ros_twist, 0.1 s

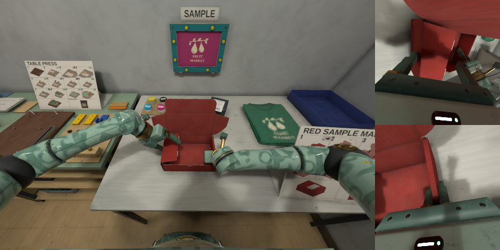R 461 -126 830, 58 -1 -82, -1 -100 0, 9. L 465 82 905, 9 -60 -80, -6 -80 59, 96. Base. Head 0 47. Camera 145 0 1375, 69 0 -73, 0 -100 0

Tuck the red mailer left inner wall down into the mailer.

right_twist: {linear: {x: 0.000, y: 0.000, z: 0.000}, angular: {x: 0.00, y: 0.00, z: 0.00}}
right_gripper: {position: 0.007}
left_twist: {linear: {x: -0.001, y: 0.031, z: -0.025}, angular: {x: -0.12, y: 0.01, z: 0.03}}
left_gripper: {position: 0.075}
cmd_vel: {linear: {x: 0.000, y: 0.000}, angular: {z: 0.00}}
head: {pan: 0.00, tilt: 0.00}
